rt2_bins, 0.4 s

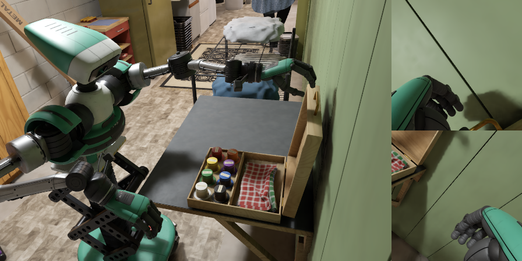R 426 -374 201, 14 2 -99, 99 9 14, 35, tips 15 22 124, 21 71 125, 4 72 125, -13 72 122, -27 73 109. L 802 25 435, 79 0 -62, -62 1 -79, 25, tips 15 -27 124, 21 -67 125, 4 -67 125, -12 -67 122, -27 -70 109. Base. Camera 751 -826 837, -28 79 -55, 96 28 -8

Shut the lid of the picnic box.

0 128 128 128 128 128 128 163 128 128 128 128 128 128 128 128 128 128 128 128 128 128 128 142 126 117 128 128 128 200 128 128 128 128 128 129 128 129 129 128 128 128 128 130 128 128 128 128
